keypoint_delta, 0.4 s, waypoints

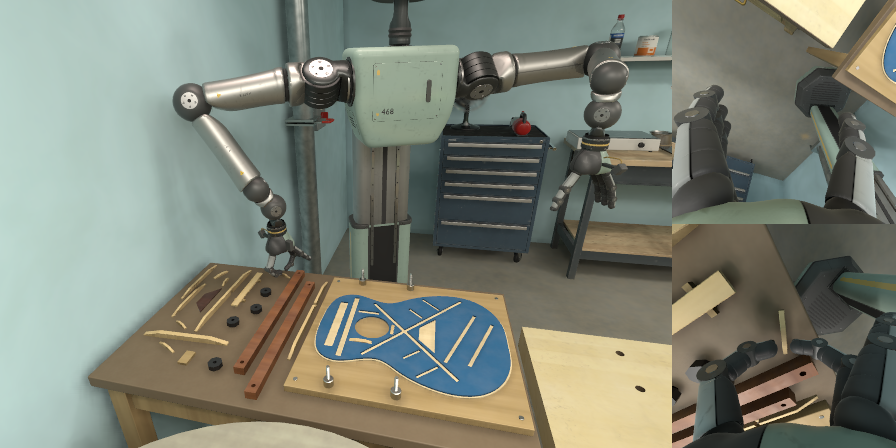R -189 654 1097, 4 100 6, 62 -7 78, 13, tips 0 -16 129, 23 100 132, 0 14 131, -23 101 131. L 643 394 982, 0 100 1, -98 1 -17, 126, tips 0 76 145, 23 -74 147, 0 -74 147, -23 -74 147. Base. Camera 670, -1 41 91, 100 3 0

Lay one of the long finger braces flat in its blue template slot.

R501508500502501504497501497t500500500i500503497m500499500r500503497 L500500500500500500500500500 B500500500
